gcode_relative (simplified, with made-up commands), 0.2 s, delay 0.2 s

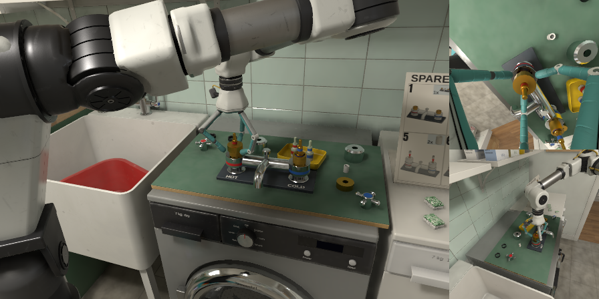R 313 -473 922, 0 0 -100, -11 -99 0, 50, tips 0 -31 170, 27 16 170, -27 15 170. Base. Camera -461 -253 1383, 85 -21 -48, -27 -96 -6

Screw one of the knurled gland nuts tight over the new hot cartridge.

G91 G1 X0.3 Y0.0 Z0.5 A0.0 B0.0 C25.9 S49.7
